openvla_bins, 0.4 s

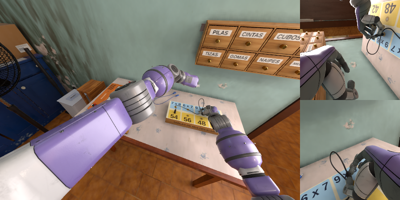R 350 71 680, -32 6 95, 88 -34 32, 1, tips 19 34 107, 21 56 108, 7 44 67, -10 41 59. L 253 -104 634, 35 -11 93, -91 -29 30, 12, tips 17 -28 107, 17 -66 108, 6 -44 74, -10 -40 66. Base. Camera 594, 0 -72 -69

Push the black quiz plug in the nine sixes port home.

129 126 123 83 145 92 28 128 124 128 127 133 128 128 127 131 128 128 130 128 128 128 128 128 128 32 128 128 128 128 128 128 128 128 128 128 128 128 128 128 128
